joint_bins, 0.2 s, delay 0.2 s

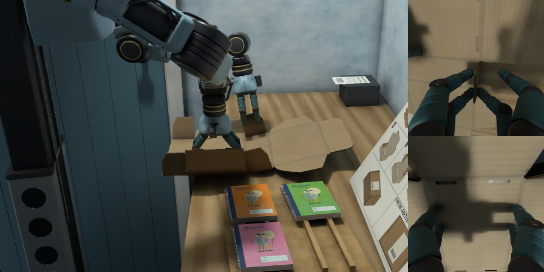R joints 56 10 -108 81 58 -64 -85, 350 4 14, 0 0 -100, -98 20 0, 112, tips 18 -66 131, 19 66 131, -19 66 131, -19 -65 131. L joints 14 12 -20 85 24 -84 -82, 475 147 61, 11 -20 -97, 20 97 -17, 39, tips 19 44 131, 19 -11 131, -19 -7 132, -19 7 131. Torso joints 870. Base. Camera 190 -1175 610, 10 91 -40, 99 -13 -5

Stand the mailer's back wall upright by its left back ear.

128 128 128 128 128 128 128 230 129 128 129 128 128 128 128 128 128 128 128 128 110 133 127 146 126 130 132 89 128 128 128 128 128 128 128 128 128 128 128 128 128 128 128 128
